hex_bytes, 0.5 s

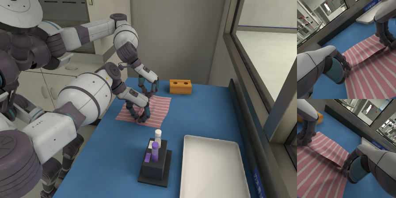R -46 573 666, 1 100 0, 98 -1 -21, 0, tips 23 46 150, 32 67 152, 8 66 152. L 0 571 860, 1 100 0, -97 1 26, 0, tips 23 -50 149, 33 -62 153, 8 -58 150. Base. Camera 1411, 0 57 82, 100 0 0

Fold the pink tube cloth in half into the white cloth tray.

7FD804804800800800FFF7DC6FD87381D85F84580083D8427F57F980B800800800FFF7F288D8418107D882D7FF7DE834800800800
